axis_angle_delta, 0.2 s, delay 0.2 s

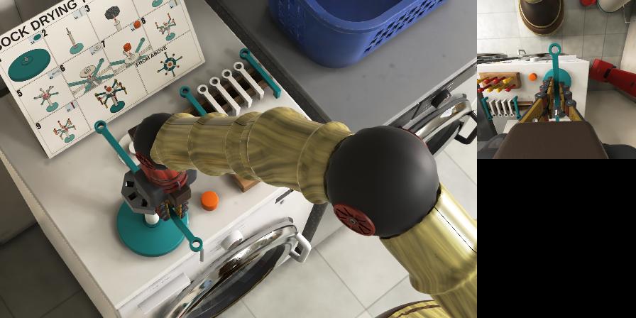R 585 19 251, -1 0 -100, 23 97 -1, 11. Base. Camera 253 343 1496, 22 -35 -91, -78 -62 5

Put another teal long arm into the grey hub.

position: 0.1 -0.2 0.0; rotation: 0.14 0.73 -0.67 0.1; gripper: 0.0
base: 0.0 0.0 0.0
